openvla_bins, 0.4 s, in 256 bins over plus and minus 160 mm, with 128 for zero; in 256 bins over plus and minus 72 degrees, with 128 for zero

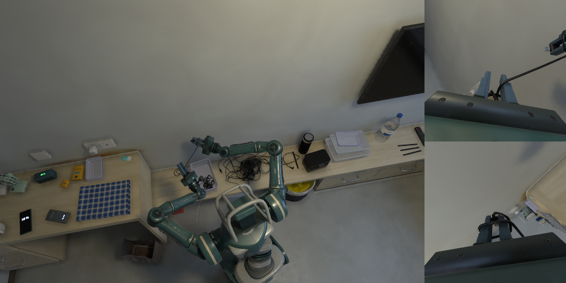R -113 -7 1770, -91 -33 25, -19 87 47, 14. L -191 140 1678, -56 -83 -1, 37 -26 89, 21. Base. Camera 1998, -7 -50 -86

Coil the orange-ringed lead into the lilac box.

140 159 173 127 153 111 1 128 128 128 128 129 129 45 128 128 128
